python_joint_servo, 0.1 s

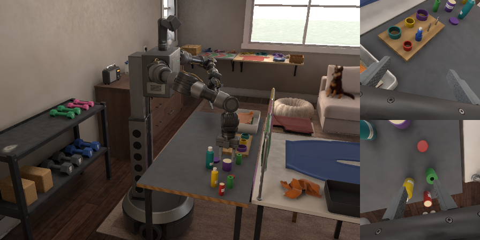R joints 100 58 -126 72 -66 14 23, 512 -583 150, 0 1 -100, 99 -14 0, 50. L joints 70 53 -99 130 -22 -23 75, 434 112 179, 32 -71 -63, -91 -41 0, 107. Torso joints 788. Base. Camera 524 -2008 906, -16 92 -36, 98 18 1
right.servo_j([1.748, 1.018, -2.194, 1.250, -1.145, 0.237, 0.395])
right.gripper.move(0.050)
left.servo_j([1.217, 0.926, -1.730, 2.269, -0.383, -0.397, 1.304])
left.gripper.move(0.107)
torso.move(0.788)
base.move(0.000, 0.000, 0.000)

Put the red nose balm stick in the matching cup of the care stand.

right.servo_j([1.670, 1.020, -2.164, 1.032, -1.147, 0.298, 0.205])
left.servo_j([1.203, 0.924, -1.732, 2.259, -0.371, -0.396, 1.286])
torso.move(0.793)
